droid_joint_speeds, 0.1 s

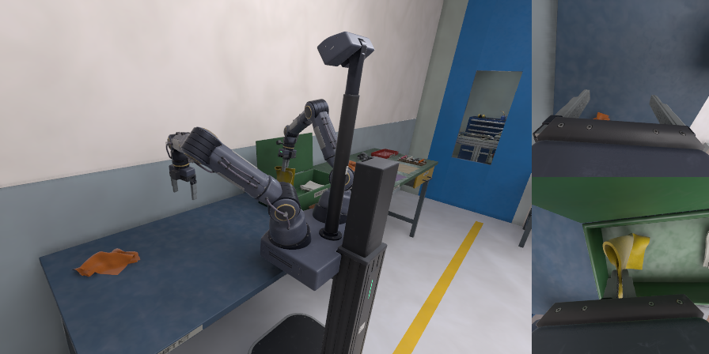R joints -20 38 -52 85 20 65 -31, 501 -318 1022, 0 14 -99, 0 -99 -14, 6. L joints 49 37 58 86 -47 77 -65, 495 334 1043, 2 -8 -100, -98 -17 0, 110. Torso joints 570. Base. Camera -509 889 1523, 65 -68 -33, -71 -71 6

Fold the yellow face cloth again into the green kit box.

[-0.06, 0.15, 0.13, 0.23, 0.10, -0.34, 0.07, 0.95, 0.00, 0.00, 0.00, 0.00, 0.00, 0.00, 0.00, 0.00, 0.000, 0.000, 0.000, 0.00]
